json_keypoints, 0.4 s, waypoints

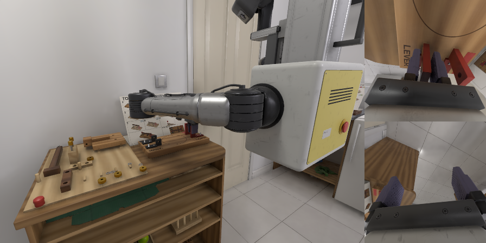R 388 -385 268, 0 0 -100, -82 -57 0, 94. L 481 90 75, 0 0 -100, 100 -1 0, 22. Base. Camera -252 589 367, 83 -49 -26, -51 -86 -2
{"right": {"points": [389.0, -384.6, 388.1, 435.3, -352.0, 267.9, 341.6, -417.0, 268.3]}, "left": {"points": [481.1, 90.7, 195.0, 502.0, 90.1, 74.9, 460.1, 90.5, 75.0]}, "base": [0.0, 0.0, 0.000]}

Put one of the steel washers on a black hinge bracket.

{"right": {"points": [388.8, -384.6, 388.3, 435.1, -352.0, 268.1, 341.5, -417.0, 268.5]}, "left": {"points": [481.2, 90.8, 219.7, 501.2, 90.2, 99.7, 461.3, 90.6, 99.7]}}
